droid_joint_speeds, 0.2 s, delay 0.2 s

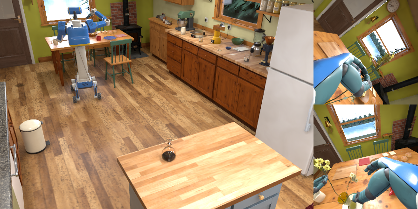R joints 51 83 -17 110 95 -66 79, 568 -226 299, 13 76 -64, 95 -28 -14, 75, tips 15 2 125, 21 92 125, 4 92 125. L joints 40 19 -27 117 -4 -63 141, 645 -11 238, 61 -78 10, -78 -58 24, 0, tips 18 -37 106, 20 -52 108, 7 -44 67. Torso joints 580. Base. Camera -4613 265 1276, 83 -29 -47, -33 -94 0

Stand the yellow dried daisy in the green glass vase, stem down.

[-0.02, 0.01, 0.01, 0.01, 0.00, 0.01, 0.00, 0.22, 0.000, 0.000, 0.000, 0.000, 0.000, 0.000, 0.000, 0.000, 0.000, -0.09, 0.14, -0.06, 0.07, 0.16, -0.04, -0.15, 1.00, 0.000, 0.000, 0.000, 0.000, 0.000, 0.000, 0.000, 0.000, 0.000, 0.005, 0.000, 0.000, 0.00]
